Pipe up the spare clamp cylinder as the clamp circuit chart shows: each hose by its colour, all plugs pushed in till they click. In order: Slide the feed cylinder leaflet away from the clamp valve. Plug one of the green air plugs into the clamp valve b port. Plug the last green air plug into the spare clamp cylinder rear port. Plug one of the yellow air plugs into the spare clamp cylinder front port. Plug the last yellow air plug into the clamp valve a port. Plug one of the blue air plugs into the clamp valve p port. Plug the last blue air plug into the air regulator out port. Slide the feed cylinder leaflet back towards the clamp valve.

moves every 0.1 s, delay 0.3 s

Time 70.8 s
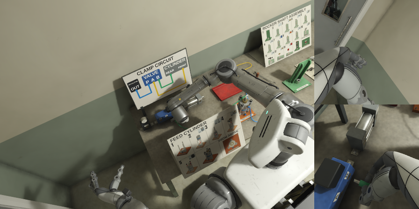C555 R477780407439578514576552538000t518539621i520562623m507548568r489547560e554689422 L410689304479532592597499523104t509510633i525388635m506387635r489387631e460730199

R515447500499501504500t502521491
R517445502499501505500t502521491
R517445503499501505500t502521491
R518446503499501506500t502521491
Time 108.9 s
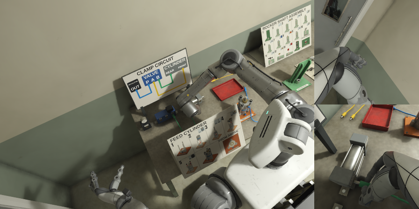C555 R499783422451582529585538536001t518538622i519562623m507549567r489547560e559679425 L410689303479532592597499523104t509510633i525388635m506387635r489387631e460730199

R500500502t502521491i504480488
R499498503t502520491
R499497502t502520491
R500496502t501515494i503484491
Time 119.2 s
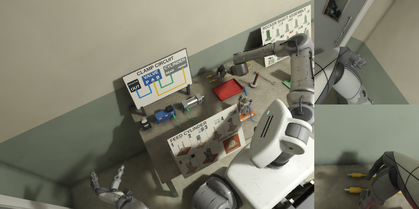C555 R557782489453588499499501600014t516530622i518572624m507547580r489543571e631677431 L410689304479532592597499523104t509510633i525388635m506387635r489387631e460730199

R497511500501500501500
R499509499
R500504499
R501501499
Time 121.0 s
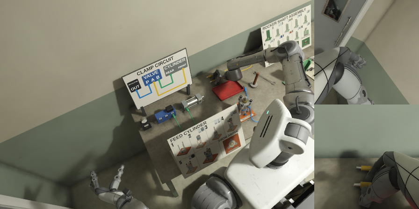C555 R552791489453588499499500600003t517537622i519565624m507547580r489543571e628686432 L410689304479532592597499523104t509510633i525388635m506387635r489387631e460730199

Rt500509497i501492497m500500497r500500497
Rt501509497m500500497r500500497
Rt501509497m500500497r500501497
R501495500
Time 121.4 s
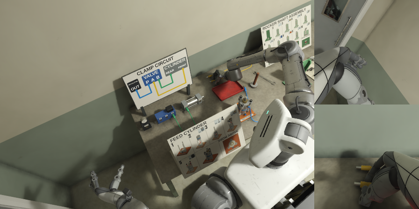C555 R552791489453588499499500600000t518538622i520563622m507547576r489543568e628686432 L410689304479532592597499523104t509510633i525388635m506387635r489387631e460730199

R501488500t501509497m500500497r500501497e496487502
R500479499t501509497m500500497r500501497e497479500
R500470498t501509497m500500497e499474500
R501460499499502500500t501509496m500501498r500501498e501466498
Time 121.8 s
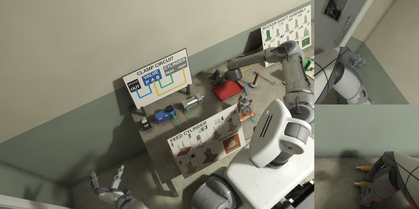C555 R552791489453588499499500600001t518538622i519563623m507547572r489544564e628685432 L410689304479532592597499523104t509510633i525388635m506387635r489387631e460730199

R501450499498504500500t501511496i502490496m500501498r500501499e502459496
R500445498497506499500t501513495i502488494
R500443498497507499500t501515494i503486493
R500443498497507499500t501517493i503484491
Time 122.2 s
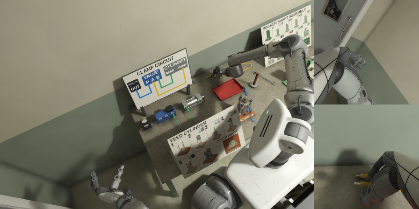C555 R552780489452588500500500600001t518538622i519563623m507548569r489545561e629675432 L410689304479532592597499523104t509510633i525388635m506387635r489387631e460730199

R500443497496508500500t502519492i504482490
R500443497496509500500t502521491i504481489e507467488
R499443495496509500500t502521490e506470488
R497444492496509500500t502522490i504480489e506474488
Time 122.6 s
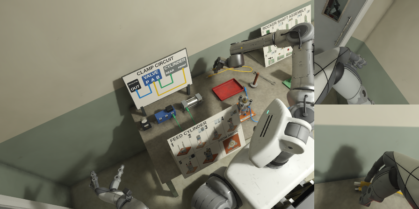C555 R552757489453588502509503599001t518539622i519563623m507548567r489546560e632658428 L410689304479532592597499523104t509510633i525388635m506387635r489387631e461730199

R496444489495510500500t502522490e505476488
R494447483495511500500t502522490
R490452474495511500500t502522490
R493462463495511500500t502522490
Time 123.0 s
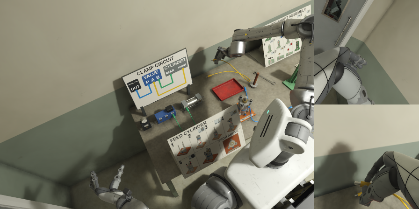C555 R551734488453588504523508597000t518539622i519562623m507548567r489546560e635646423 L410689304479532592597499523104t509510633i525388635m506387635r489387631e460730199

R502475454495512500500t502522490
R514488450495512501500t502522490
R525498451495512501500t502522490e518493487
R532506454495513501500t502522490e522496487
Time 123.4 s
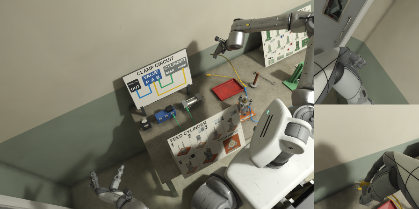C555 R548715478453588505538514592000t518539622i519562623m507548567r489546560e637637418 L410689304479532592597499523104t509510633i525388635m506387635r489387631e460730199

R534511455494513501500t502522490e523501488
R527517454494513501500t502522490
R514522453494513501500t502522490
R497527455495514501500t502522490
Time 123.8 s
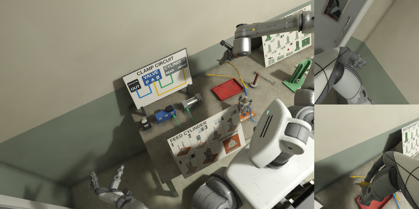C555 R556713459452587509553520582000t518539622i519562623m507548567r489546560e645633412 L410689303479532592597499523104t509510633i525388635m506387635r489387631e460730199

R480529460495514502500t502522490
R467530467495513502500t502522490e433493524
R461528473495513502500t502522490
R459528477496512503500t502522490
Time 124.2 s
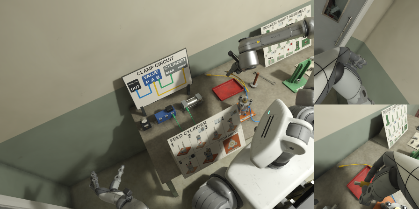C555 R562721440451587512566527570000t518539622i519562623m507548567r489546560e645634412 L410689303478532592597500523104t509510633i525388635m506387635r489387631e460730199

R460531479497512503500t502522489
R463535483497512503500t502522489
R466540488497511504500t502522489e442527511
R472544494497511504500t502522489e452532509
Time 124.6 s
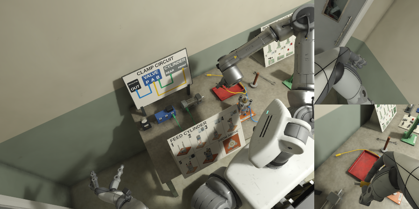C555 R546733429451586517577534554000t518539622i520562623m507548567r489546560e617633422 L409689304479532592597499523104t509510633i525388635m506387635r489387631e460730199

R479549500497510504500t502522489e462537509
R487551505498509504500t502522489
R493552509498508504500t502522489
R496547510499506503500t502522489
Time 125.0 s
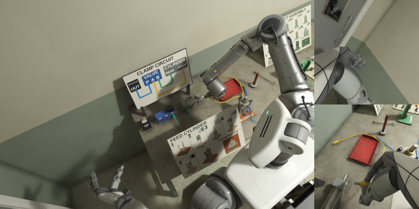C555 R531750424451584522584539539000t518539622i520562623m507548567r489546560e592644428 L410689303479532592597499523104t509510633i525388635m506387635r489387631e460730199

R498539510t502522489
R500530508500501501500t502522489
R500523507t502522489e494517501
R501515505t502522489
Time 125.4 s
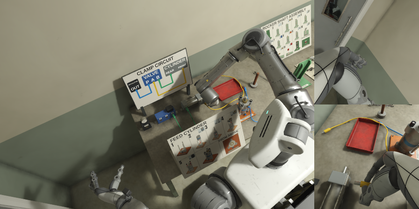C555 R526771427450583525586543528000t518539622i520562623m507548567r489546560e583661431 L410689304479532592597499523104t509510633i525388635m506387635r489387631e460730199

R501506502t502522489
R502501501t502520491i503482491
Rt502514494i502488495r500501499
Rt501510496i501492497m500501499
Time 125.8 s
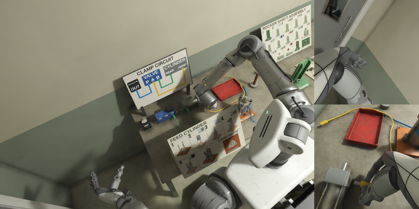C555 R525781430450582526586544527000t518539622i520562623m507548567r489546560e580668432 L410689303479532592597499523104t509510633i525388635m506387635r489387631e460730199

Rt501510496
Rt501510496
R503499500t501510496m500500501r500500501
hold
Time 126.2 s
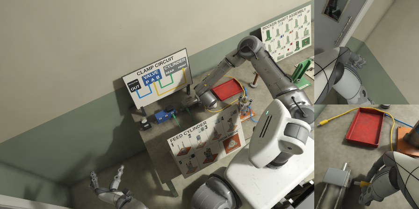C555 R526782430449582526586544527001t518539622i519563624m507549567r489547559e581669432 L410689303479532592597499523104t509510633i525388635m506387635r489387631e460730199

hold
hold
hold
hold
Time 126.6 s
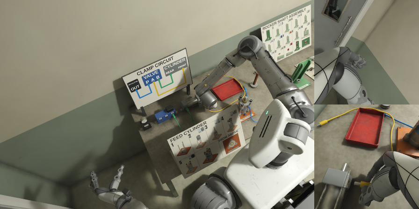C555 R526782430449582526586544527001t518539622i519563624m507549568r489547560e581669432 L410689303479532592597499523104t509510633i525388635m506387635r489387631e460730199

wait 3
Rt501510496
Rt501510496
Rt501510496
Rt501510496
Rt501510496
Rt501510496
Rt501510496
Rt501510496
Rt501510496
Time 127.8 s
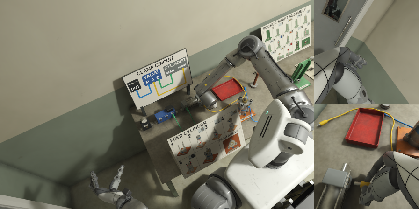C555 R526782430450582526586544527001t518539622i519563624m507549568r489547560e581669432 L410689303479532592597499523104t509510633i525388635m506387635r489387631e460730199

Rt501510496
Rt501510496
Rt501510496i502490496
Rt501510496
Rt501510496
Rt500510496
Rt500510496
Rt500510496
Rt500510496
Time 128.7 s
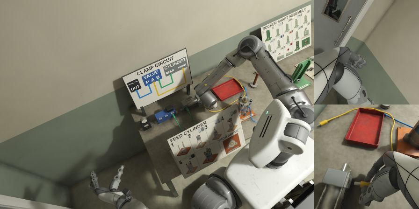C555 R526782430450582526586544527001t518539622i519564624m507549568r489547560e581669432 L410689303479532592597499523104t509510633i525388635m506387635r489387631e460730199

Rt500510496
Rt500510496
Rt500510496
Rt500510496
Rt500510496
Rt500510496
Rt500510496
Rt500510496
Rt500510496
Rt500510496
Rt500510496
Rt500510496
Rt500510496
Rt500509496
Rt500509496
Rt500510496
Rt500510496
Rt500510496
Rt500510496
Rt500510496
Rt500510496
Rt500510496
Rt500510496i501490495
Rt500510496
Rt500510496
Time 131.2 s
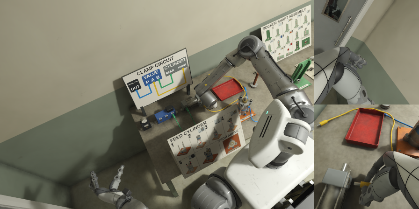C555 R526782430450582526586544527001t518539622i519563624m507549568r489547560e581669432 L410689303479532592597499523104t509510633i525388635m506387635r489387631e460730199

Rt500510496
Rt500510496
Rt500510496
Rt500510496
Rt500510496
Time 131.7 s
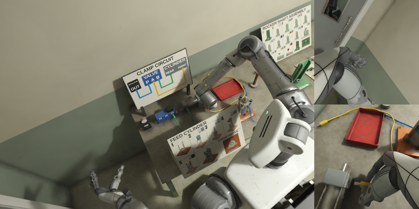C555 R526782430450582526586544527001t518539622i519563624m507549568r489547560e581669432 L410689303479532592597499523104t509510633i525388635m506387635r489387631e460730199

Rt500510496
Rt500510496
Rt500510496
Rt500510496
Rt500510496
Rt500510496
Rt500510496
R500499501500501500500t500510496
R499499503500503499500t500510496
R498499505500504499500t500510496
R497500505500503500500t500510496
R498500505500502500500t500510496
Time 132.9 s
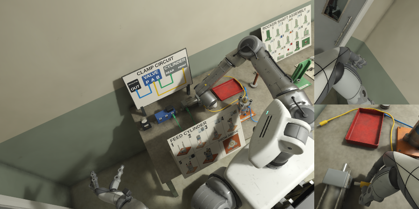C555 R526782431450583527586544525001t518539622i519563624m507549568r489547560e581669432 L410689303479532592597499523104t509510633i525388635m506387635r489387631e460730199

R499499504t500510496
R499499503t500510496
R500500502t500510496
R501501501t500510496
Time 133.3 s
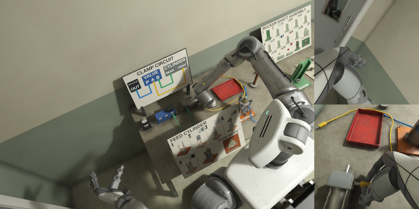C555 R525782433452583528587543522001t518539622i519563624m507549568r489547560e580669432 L410689304479532592597499523104t509510633i525388635m506387635r489387631e460730199

R501501501t500512495i502488494
R501502501t501515494i503486493
Rt500517493i503484491
R501501502t501519492i504482490
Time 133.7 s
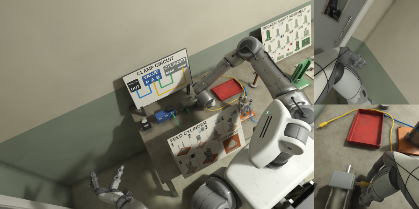C555 R524782434452583528587543522001t518539622i519563624m507549568r489547560e580670432 L410689303479532592597499523104t509510633i525388635m506387635r489387631e460730199

R500501502t501521491i504481489
Rt501522490i504480489
R500499502t501522490
R500497503t501522490
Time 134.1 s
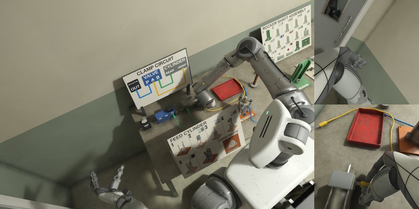C555 R524783434452583528587543523001t518539622i519562623m507549568r489547560e580670432 L410689303479532592597499523104t509510633i525388635m506387635r489387631e460730199

R499497505t501522490
R499497505t501522490
Rt501522490
Rt501522490
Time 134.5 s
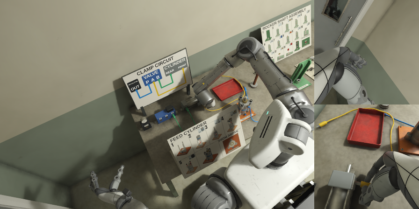C555 R524783434452583528587543522000t518539622i520562623m507549568r489547560e580670432 L410689303479532592597499523104t509510633i525388635m506387635r489387631e460730199

Rt501522490
Rt501522490
Rt501522490
R500499503t501522490
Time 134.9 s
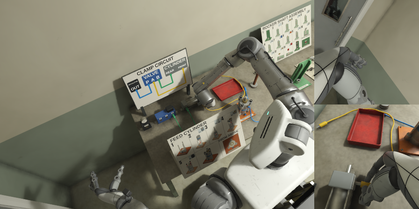C555 R524782434452583528588543522000t518539622i520562623m507549568r489547560e580670432 L410689303479532592597499523104t509510633i525388635m506387635r489387631e460730199

R501499499t501522490
R502498497t501522489
R502496497t501522489
R502495498t501518492i502485492
R501496500t500512495i501490496m500500499r500500499
R500498502t500510496i502492497
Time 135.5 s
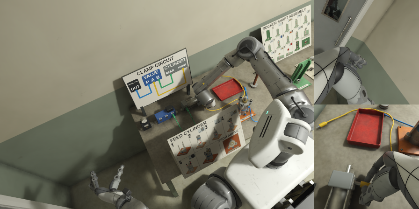C555 R524782434452583528587543522000t518539622i520562623m507549568r489547560e580670432 L410689304479532592597499523104t509510633i525388635m506387635r489387631e460730199

R500500502t500510496
R501502501t500510496
Rt500512495i501489495m500500501r500500501
R500502501t501515494i502487493
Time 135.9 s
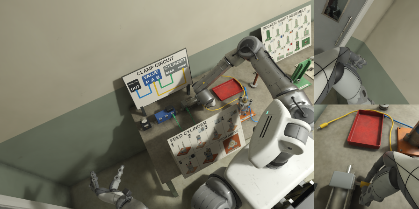C555 R524781434452583528587543523001t518539622i519563624m507549567r489547559e580669432 L410689303479532592597499523104t509510633i525388635m506387635r489387631e460730199

Rt501517493i503485492
R501502501t501519491i503483490
Rt501521490i502481489
R500501502t502522489i499481489
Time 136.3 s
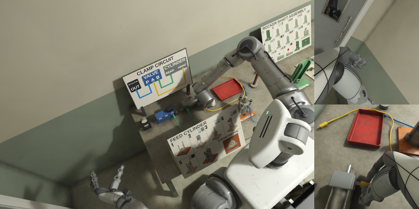C555 R524782434452583528587543522001t518539622i519563623m507549568r489547560e580670432 L410689303479532592597499523104t509510633i525388635m506387635r489387631e460730199

R499501502t502522489i496483490
R501502501t502520490i500483491
Rt501515494i502488495m500500499r500500499
R501501501t501514494
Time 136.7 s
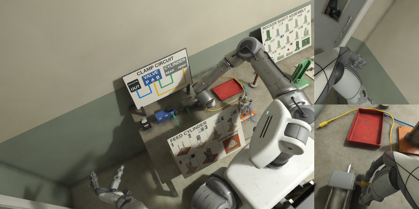C555 R524783434452583528587543522000t518540622i520562622m507549568r489547560e580670432 L410689303479532592597499523104t509510633i525388635m506387635r489387631e460730199

R500501501t502516493i500486494
R501501501t502519492i503484492
R501498502t503521490i504482490m500500501r500500501
R500496503t503522489i503481489
